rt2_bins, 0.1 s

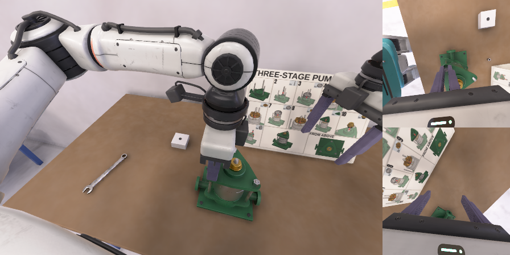R 522 -201 179, 0 1 -100, -84 -55 0, 100. L 349 51 155, 0 0 -100, 99 12 0, 12. Base. Head 21 43. Camera 148 30 480, 69 26 -68, 36 -93 0

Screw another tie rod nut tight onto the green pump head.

0 128 128 128 128 128 128 56 128 128 128 128 128 86 255 128 128 128 128 128
